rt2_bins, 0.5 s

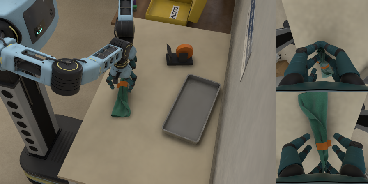R 420 10 67, 0 2 -100, -100 -4 0, 58, tips 18 -37 131, 19 37 131, -19 37 131, -19 -38 131. L 409 115 70, 0 0 -100, 100 0 0, 0, tips 19 2 131, 19 -7 132, -19 -8 129, -19 8 129. Base. Camera 750 -859 1145, -18 61 -77, 96 28 0

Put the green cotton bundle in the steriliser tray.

0 130 131 115 164 129 143 144 128 130 128 128 127 128 128 126 128 128 130 128 128 128 128 128 128 128 255 128 128 128 128 128 128 128 128 128 128 128 128 128 128 128
